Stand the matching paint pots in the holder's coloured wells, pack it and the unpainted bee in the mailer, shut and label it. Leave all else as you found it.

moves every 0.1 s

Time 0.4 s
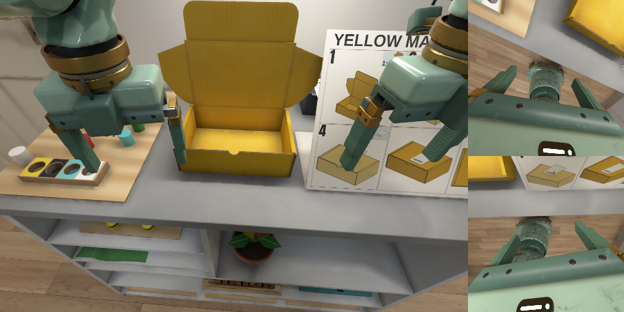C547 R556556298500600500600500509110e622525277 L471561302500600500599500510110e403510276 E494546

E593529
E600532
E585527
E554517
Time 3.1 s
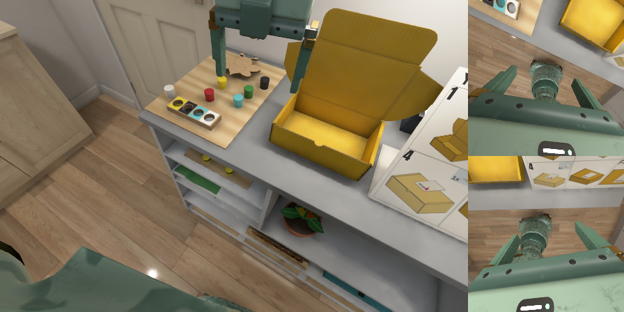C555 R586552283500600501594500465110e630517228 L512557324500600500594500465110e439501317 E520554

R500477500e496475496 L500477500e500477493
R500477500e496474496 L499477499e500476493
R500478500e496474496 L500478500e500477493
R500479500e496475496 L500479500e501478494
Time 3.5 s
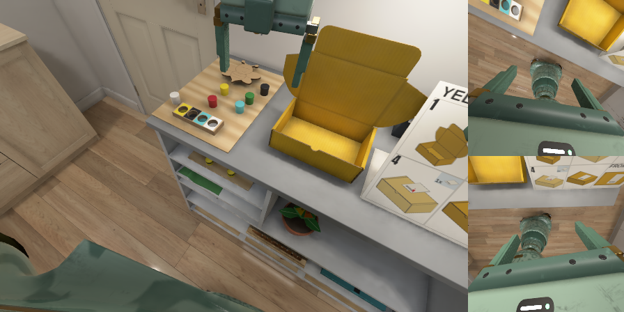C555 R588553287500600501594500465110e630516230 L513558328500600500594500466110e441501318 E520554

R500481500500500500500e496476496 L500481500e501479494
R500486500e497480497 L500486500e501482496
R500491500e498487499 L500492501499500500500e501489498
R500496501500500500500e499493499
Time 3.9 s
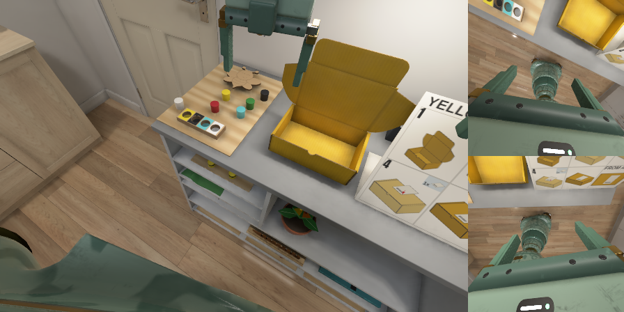C555 R589555291500600501594500465110e630516232 L515560331500600500594500465110e443502319 E520554

R500500500
hold
R499498499500500500500
R499498499
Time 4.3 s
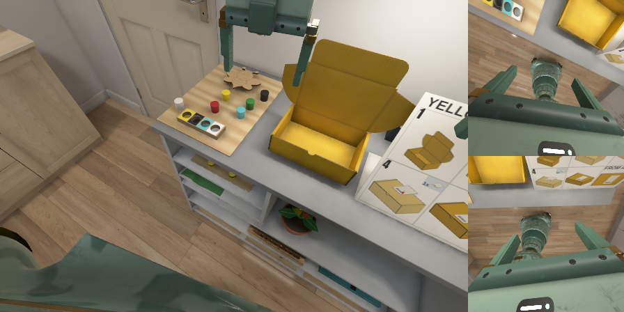C555 R589555291500600501594500465110e630516232 L515560331500600499594500466110e443502319 E520554

hold
R499500500500500501500
R496501500500500502500
R492503499499501503500
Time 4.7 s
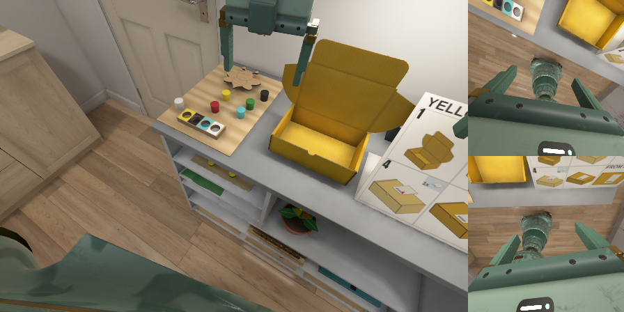C555 R588555291499600500594501465110e630516232 L515560331500600500594500466110e443502319 E520554

R488504499499501505500e500501501
R485506500499502508500e499499501
R481506499498503510500e500501501
R476507498497504512500e500502502 L500500499
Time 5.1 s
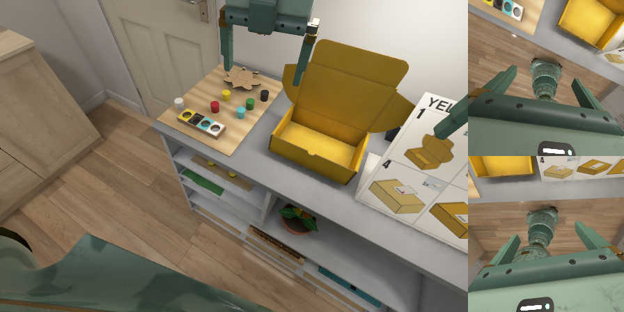C555 R582558291488599498592510462110e630517233 L515560331500600500594500466110e443502319 E520554

R472507498497505514500e501504501
R468506499496506516500e500504503
R463504498494509519500e500504503
R459501498493512521500e500506504
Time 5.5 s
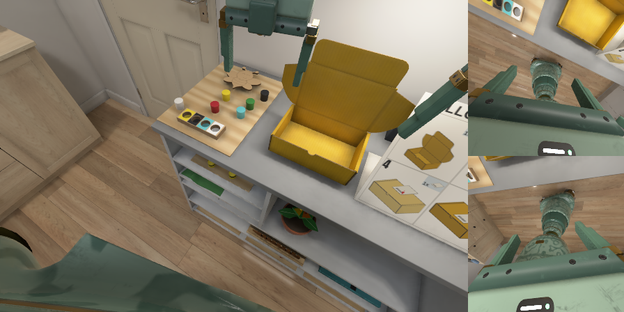C555 R568561290466594494583528452110e629518235 L515560331500600500594500466110e443502319 E520554

R457498498491514523500e501506502
R456494500488517525500e500507504
R455489503485520526500e500506504
R456484506482522527500e500507504
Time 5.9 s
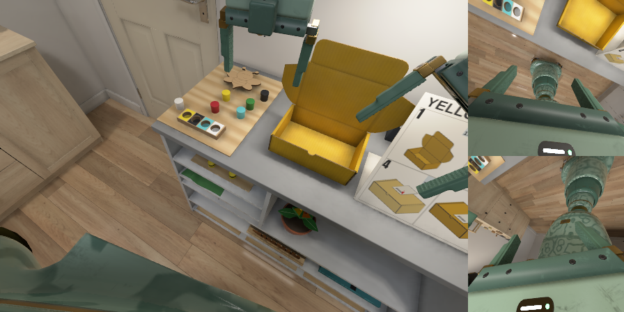C555 R552560291438578492561541432110e629520237 L515560331500600500594500466110e443502319 E520554

R459481510478526528500e500509504
R464479517474529528500e500510503
R470478524470531528500e501509505
R478481530466533528500e500510505
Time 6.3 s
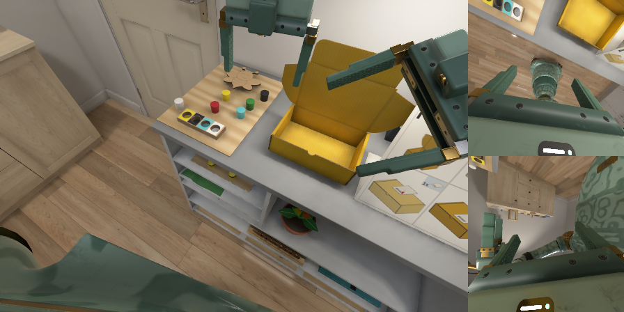C555 R534551298409542504506523403110e629524239 L515560331500600500594500466110e443502319 E520554

R487487537462534527500e501509503
R497494543460535526500e501510503
R506502545458536525500e501510502
R514512546456537524500e502512501
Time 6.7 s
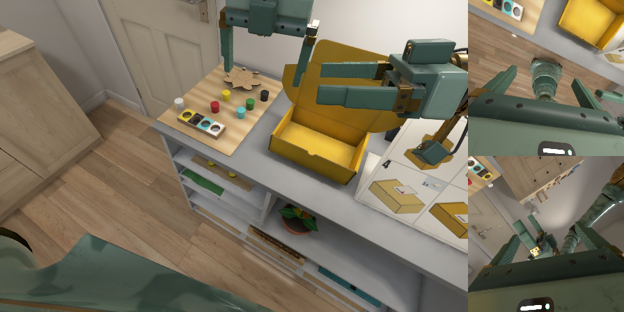C555 R532549315408517536460460417110e629527241 L515560331500600500594500466110e443502319 E520554

R521519544457538523500e501512502
R528526540458538521500
R532530532459537519500
R534531523461536517500e502513499
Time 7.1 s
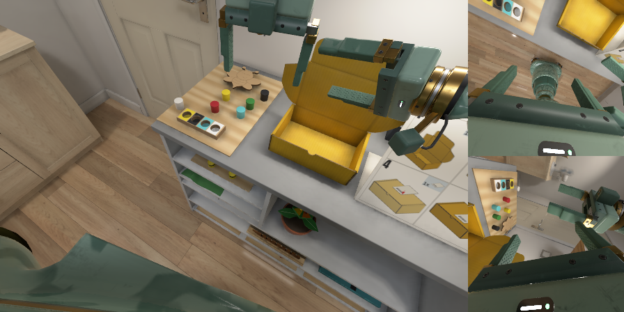C555 R543558332432524569454413485110e629531241 L515560331500600500594500466110e443502319 E520554

R535532513463534515500e502514498
R534533502464531513500e502512497
R530531493466528511500e501510498
R525530484467525509500e502510497
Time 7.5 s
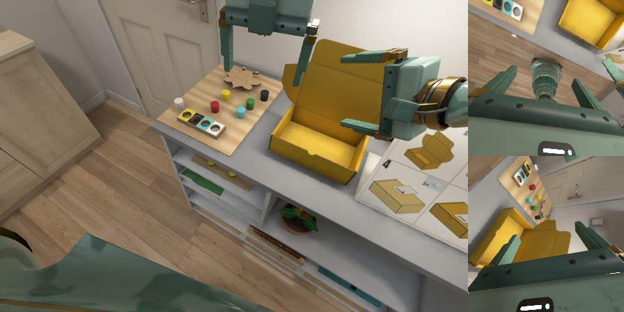C555 R557572334458551575480414548110e630536240 L515560331500600500594500466110e443502319 E520554

R521527476468522507500e502509496
R517524470469519505500e501508498
R514520465471515503500e501507497
R511517463472512502500e501507498
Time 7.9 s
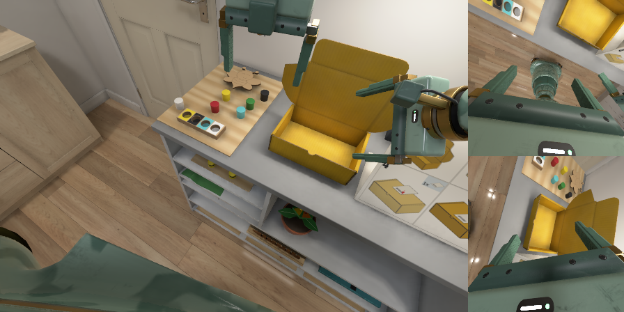C555 R564583322471578556506443582110e631540239 L515560331500600500594500466110e443502319 E520554

R508512463474510501500e501506498
R506509463477507501500e501506497
R505505465480505500500e501505497
R505503468482503499500e501505498
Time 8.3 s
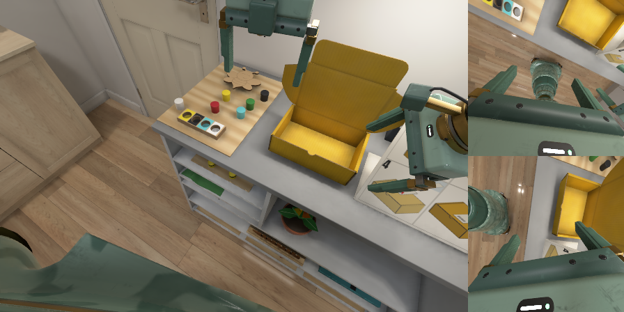C555 R567587308474591533517471594110e631543237 L515560331500600500594500466110e443502319 E520554

R505502471484502499500e501504498
R504500475486501499500e502503497
R503499479489500499500e500503500
R503498483491500499500e500502500
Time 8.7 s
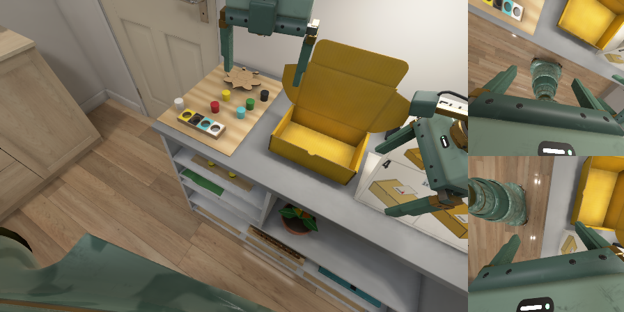C555 R569588297476596513519491598110e632544236 L515560331500600500594500466110e443502319 E520554

R502498487493500500500e501502498
R502498492496500500500e500501499
R501499495e500501499
hold
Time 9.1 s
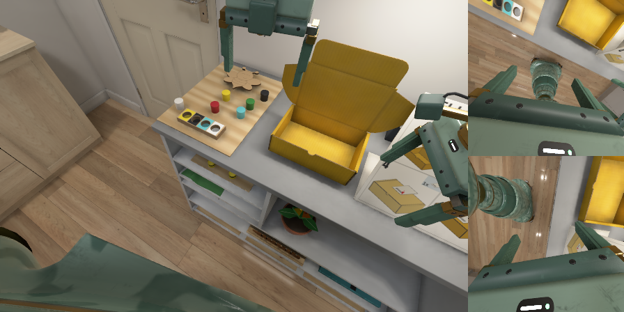C555 R570587292476597505519499598110e632545236 L515560331500600500594500466110e443502319 E520554

R500499499499500500500
hold
hold
hold
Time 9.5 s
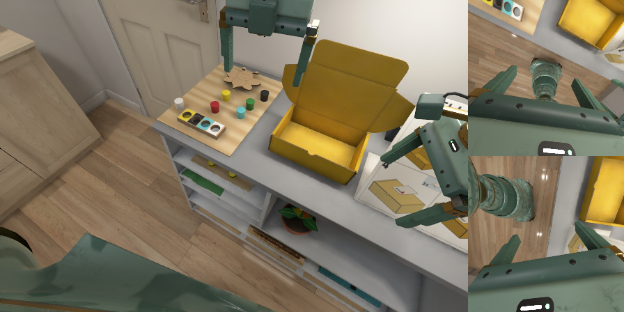C555 R570587292476597504519500598110e632545236 L515560331500600500594500466110e443502319 E520554

B502501497
B505504493
B509507489
R499500501 L499500501 B512509485
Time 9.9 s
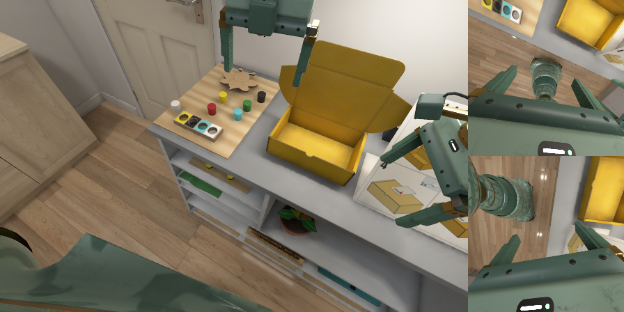C555 R570587292476597505519500598110e632545236 L515560331500600500594500466110e443502318 E520554

B516510480
B519512476
B521514473
B523516470
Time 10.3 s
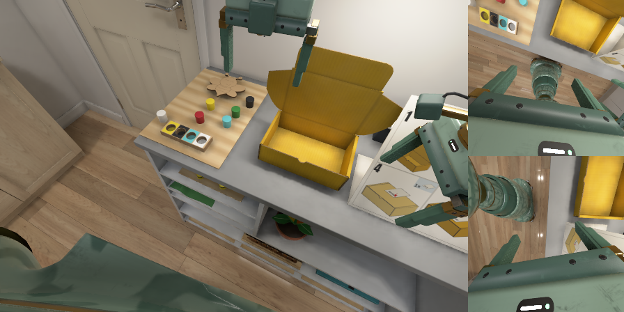C555 R570587292476597505519500598110e632545236 L515560331500600500594500466110e442502317 E520554

B524517469
B526518467
B527518466
B527518466
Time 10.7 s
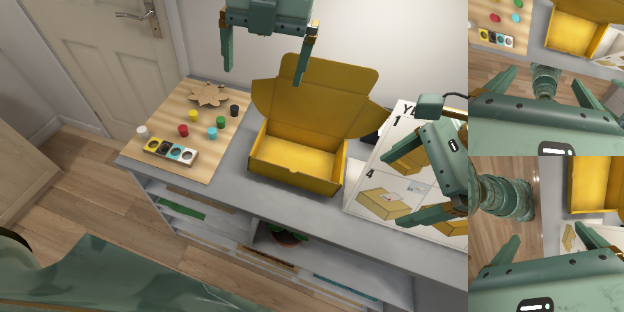C555 R570587292476597505520500598110e632545236 L515560331500600500594500466110e442502317 E520554

R500500500 B526517468
B525517468
B524516470
B522515472
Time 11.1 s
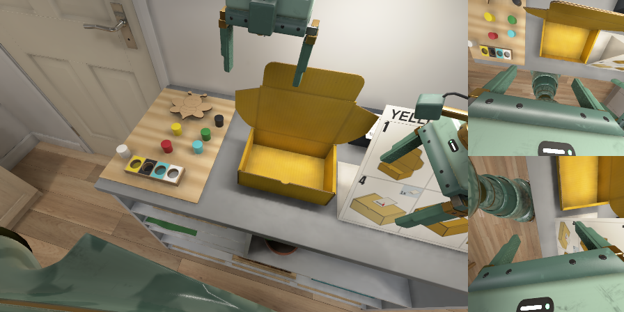C555 R570587292476597505520500598110e632545236 L515560331500600500594500466110e442502317 E520554

B519513476
B517512479
B513509483
B510507487
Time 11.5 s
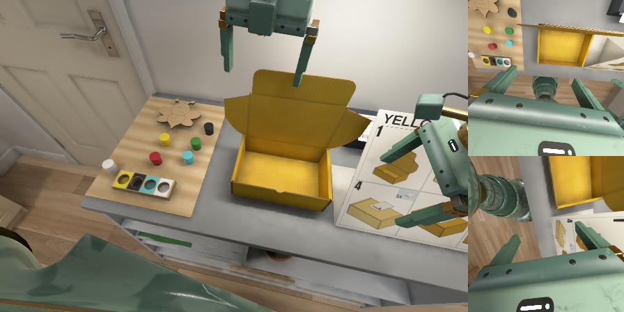C555 R570587292476597504520500598110e632545236 L515560331500600499594500466110e443502318 E520554

B507505492
hold
hold
hold
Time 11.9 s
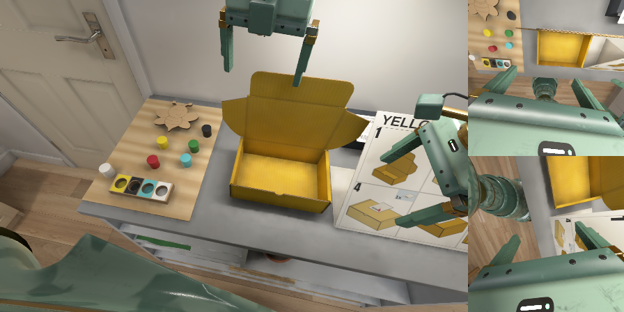C555 R570587292476597505519500598110e632545236 L515560331500600500594500466110e443502319 E520554

hold
hold
hold
L500500499500501500500
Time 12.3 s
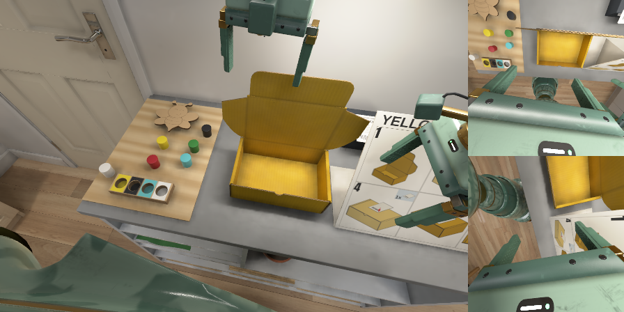C555 R570587292476597505519500598110e632545236 L515560331500600500594500466110e443502319 E520554

L499503497499503500500
L498507495497507499500e496512506
L498511494496511498500e493519509
L496514493495514497500e491526511
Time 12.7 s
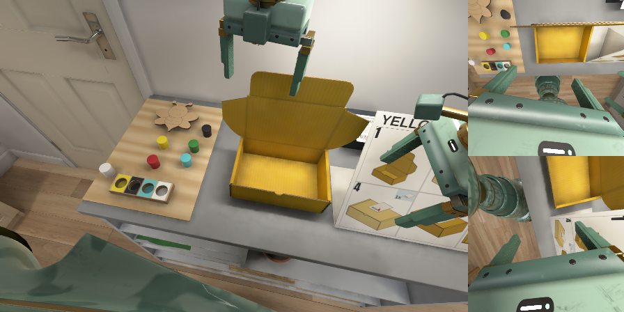C555 R570587292476597505519500598110e632545236 L514564329501600495589496454110e442507321 E520554

L495517491494517496500e488530511
L493519491494520495500e487535511
Re500500500 L490520492494522494500e484541510
L486522493495523493500e481547508
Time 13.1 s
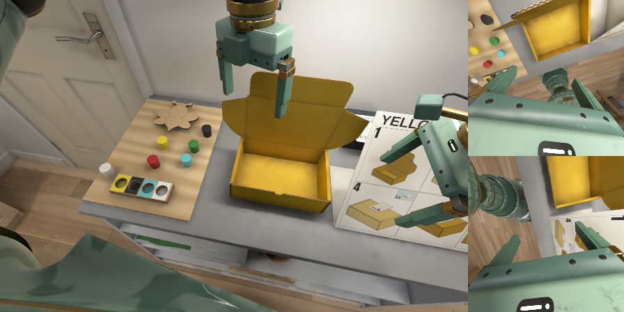C555 R570587292476597505520500598110e632545236 L511572326507599485570485431110e436521326 E520554

L483523495496522492500e478549504
L480523498498522491500e474549499
L476524500499522490500e471548494
L471526501501521491500e469547489
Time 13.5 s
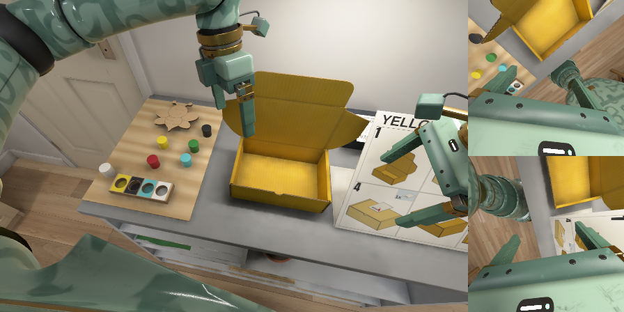C555 R570587292476597505520500598110e632544236 L501582325515597479541475412110e425542326 E520554

L466526504503519492500e468544484
L462525505505517494500e468539480
L458525505507516496500e467535476
L456523505508515499500e468528475
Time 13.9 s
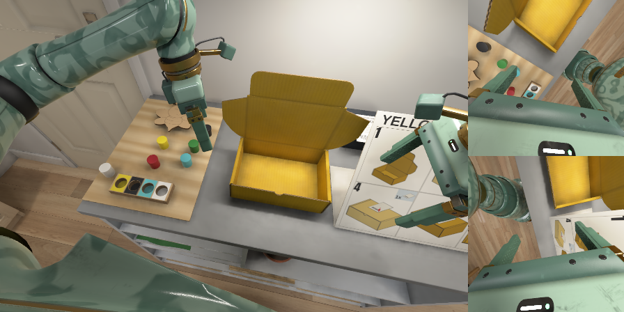C555 R570587292476597505520500598110e632545236 L485593328518597483515480403110e411560317 E520554

L454522505508515501500e469523473
L455519504508514503500e472516474
L456515502508513505500e474510475
L459512501507511506500e477506477
